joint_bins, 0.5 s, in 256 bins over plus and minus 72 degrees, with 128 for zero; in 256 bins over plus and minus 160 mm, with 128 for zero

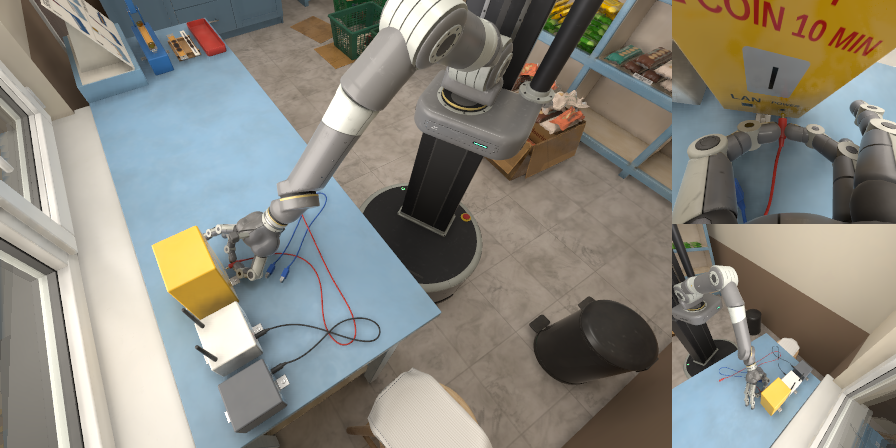R joints 7 53 -18 103 15 -19 92, 715 -314 795, 56 -43 -71, -41 -89 21, 4, tips 0 -16 158, 30 94 176, 0 11 161, -30 94 176. Torso joints 729. Camera 896 117 1561, -46 -29 -84, -53 85 0

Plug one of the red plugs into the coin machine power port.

130 129 129 126 127 126 129 1 128 128 128 128 128 128 128 128 128 128 128 128 128
